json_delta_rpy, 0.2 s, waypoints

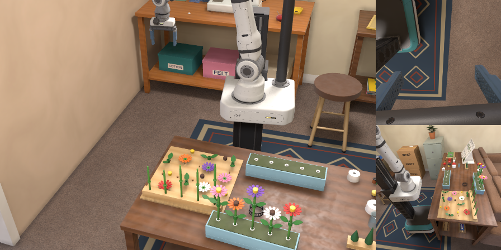R -19 -424 328, 0 0 -100, 0 -100 0, 97. Base. Camera 1944 80 1279, -80 -16 -58, -18 98 -3

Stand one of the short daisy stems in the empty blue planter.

{"arm": {"position": {"x": 56.1, "y": 5.4, "z": -2.7}, "rotation": {"roll": 0.0, "pitch": 0.0, "yaw": 0.6}, "grip": 0.56}, "base": {"forward": 0.8, "left": 0.0, "turn_left": 0.0}}
